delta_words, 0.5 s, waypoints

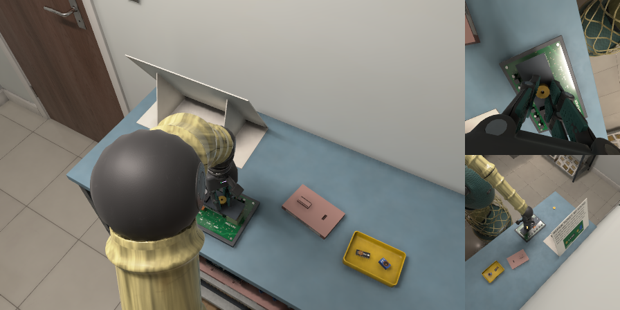R -54 910 553, 0 100 -1, -94 -1 -35, 21. Base. Camera 997, -2 79 61, 100 3 0

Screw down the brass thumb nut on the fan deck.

R right 0 ccw 15 open 8 B500500500
